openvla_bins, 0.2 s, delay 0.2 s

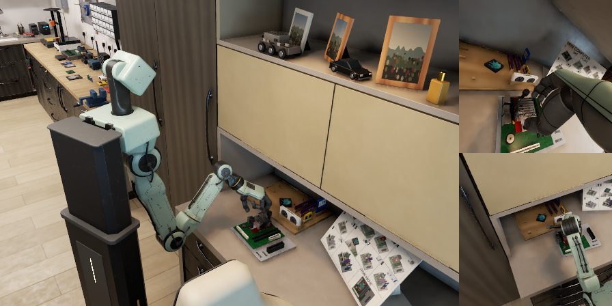R 117 249 1703, 9 85 53, 100 -5 -8, 52, tips 19 21 148, 31 92 150, 8 92 150, -13 49 79. Base. Camera 1148, 1 -88 -47

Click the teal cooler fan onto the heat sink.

150 117 153 137 134 119 155 128 128 128 128 128 128 128 128 128 128 128 128 128 128 128
